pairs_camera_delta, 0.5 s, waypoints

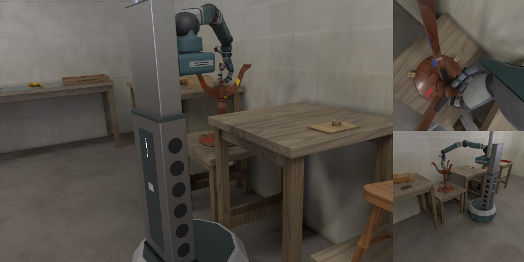R 156 -322 1944, -51 86 0, 77 45 44, 21, tips 13 31 124, 24 64 125, 6 68 124. Base. Camera 1154, -6 -96 -26

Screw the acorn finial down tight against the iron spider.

position x=-2 y=+3 z=-3 rotation rx=+3.2 ry=+61.7 rz=+16.9 grip=-15 thumb thumb_x=+6 thumb_y=+18 thumb_z=-5 index index_x=+0 index_y=-3 index_z=-1 middle middle_x=+0 middle_y=-5 middle_z=-1 | base forward=+0 left=+0 turn_left=+0.0
